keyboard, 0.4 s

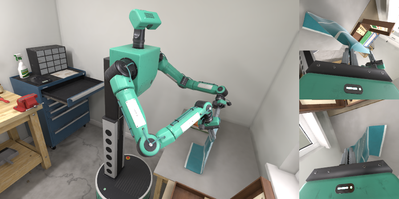R 440 593 723, 49 86 -12, -79 50 37, 3. L 547 600 957, -27 70 -67, 10 -67 -74, 5. Base. Camera 1740, 5 47 88, 99 -10 0

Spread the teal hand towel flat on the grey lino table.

R> d42 f42 s19 i1 j4 x3 L> d41 f42 s19 i2 l4 x5
